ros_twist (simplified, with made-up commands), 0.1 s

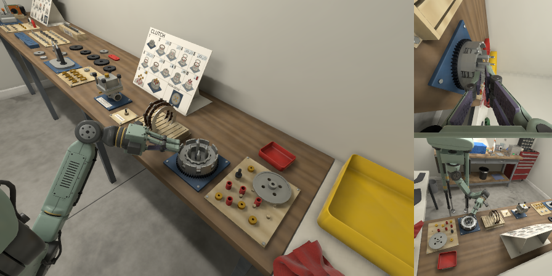R 629 161 82, 79 -57 -24, 19 -14 97, 7. Base. Camera 378 -246 547, 52 54 -66, 76 -64 8

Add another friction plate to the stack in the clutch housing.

twist: {linear: {x: -0.004, y: 0.005, z: 0.070}, angular: {x: -0.06, y: -0.07, z: -0.04}}
gripper: {position: 0.009}
cmd_vel: {linear: {x: 0.000, y: 0.000}, angular: {z: 0.00}}
